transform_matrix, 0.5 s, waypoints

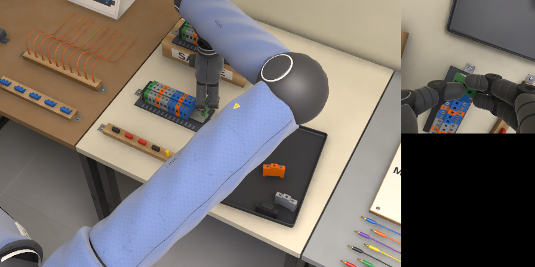R 755 55 919, -2 -2 -100, -79 -62 3, 4, tips 0 -16 159, 15 5 158, -15 17 161. Base. Camera 27 -706 2181, 40 44 -80, 72 -69 -2
matrix: 0.617 -0.787 -0.019 0.755 -0.787 -0.617 -0.022 0.055 0.006 0.028 -1.000 0.919; gripper: 0.004; thumb: 0.000 -0.016 0.159; index: 0.015 0.005 0.158; middle: -0.015 0.017 0.161
base: 0.000 0.000 0.000

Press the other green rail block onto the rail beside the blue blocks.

matrix: 0.643 -0.766 -0.022 0.745 -0.766 -0.643 -0.014 0.090 -0.004 0.026 -1.000 0.884; gripper: 0.000; thumb: 0.000 -0.010 0.155; index: 0.015 0.004 0.158; middle: -0.015 0.008 0.156
